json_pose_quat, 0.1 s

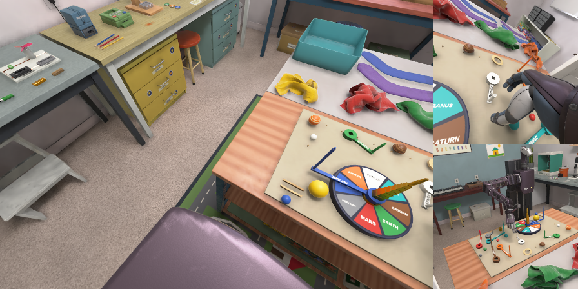R 536 -403 79, 7 13 -99, 89 -46 0, 56, tips 13 5 104, 20 74 105, 5 74 105, -8 34 55, -18 33 50. Base. Camera 106 38 519, 43 32 -85, 59 -80 0
{"arm": {"position": [0.536, -0.403, 0.079], "rotation": [0.041, -0.852, -0.518, -0.063], "gripper": 0.056, "thumb": [0.013, 0.005, 0.104], "index": [0.020, 0.074, 0.105], "middle": [0.005, 0.074, 0.105], "ring": [-0.008, 0.034, 0.055], "little": [-0.018, 0.033, 0.050]}, "base": [0.000, 0.000, 0.000]}

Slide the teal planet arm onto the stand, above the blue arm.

{"arm": {"position": [0.531, -0.425, 0.076], "rotation": [0.041, -0.893, -0.441, -0.075], "thumb": [0.012, 0.005, 0.104], "index": [0.020, 0.073, 0.105], "middle": [0.006, 0.074, 0.105], "little": [-0.018, 0.033, 0.049]}}
